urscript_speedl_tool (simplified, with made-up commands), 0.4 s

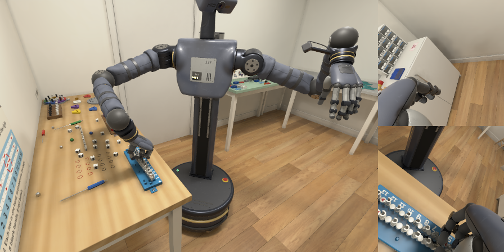R -191 486 609, -19 98 -9, 81 21 55, 0, tips 18 36 106, 20 53 107, 7 44 65, -10 43 57, -22 41 52. L 448 210 547, 0 100 0, 25 0 97, 96, tips 15 12 123, 21 -106 124, 4 -106 125, -13 -107 122, -28 -104 102. Base. Camera 530, 1 47 89, 100 -3 0

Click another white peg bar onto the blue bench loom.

right: speedl(in_tool([-0.001, -0.003, -0.012, -0.28, -0.04, 0.02]), a=5)
right: rq_move(255)
right: set_thumb([0.000, 0.000, 0.000])
right: set_index([0.000, 0.000, 0.000])
right: set_middle([0.000, 0.000, 0.000])
right: set_ring([0.000, 0.000, 0.000])
right: set_little([0.000, 0.000, 0.000])
left: speedl(in_tool([0.000, 0.000, 0.000, 0.00, 0.00, 0.00]), a=5)
left: rq_move(0)
left: set_thumb([0.000, 0.000, 0.000])
left: set_index([0.000, 0.000, 0.000])
left: set_middle([0.000, 0.000, 0.000])
left: set_ring([0.000, 0.000, 0.000])
left: set_little([0.000, 0.000, 0.000])
set_base([0.000, 0.000, 0.000])
